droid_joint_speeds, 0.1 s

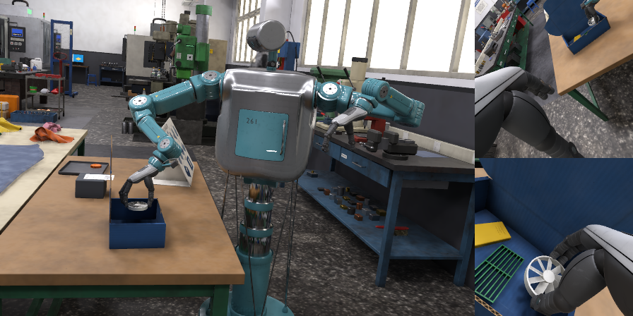R joints 57 55 -85 104 23 -80 124, 479 -348 77, 16 7 -98, 54 -84 2, 61, tips 15 9 124, 21 85 125, 4 85 125. L joints 46 81 -27 124 100 -70 -11, 384 300 343, 0 0 -100, -64 77 0, 96, tips 15 12 123, 21 -104 125, 4 -106 125. Torso joints 385. Base. Camera 1884 281 577, -96 -20 -20, -22 97 9

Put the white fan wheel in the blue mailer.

[-0.06, -0.22, -0.32, -0.47, -0.17, 0.36, 0.26, 0.52, 0.000, 0.000, 0.000, 0.000, 0.000, 0.000, 0.000, 0.000, 0.000, 0.01, 0.00, 0.00, 0.00, 0.01, 0.00, 0.00, 0.00, 0.000, 0.000, 0.000, 0.000, 0.000, 0.000, 0.000, 0.000, 0.000, -0.003, 0.000, 0.000, 0.00]
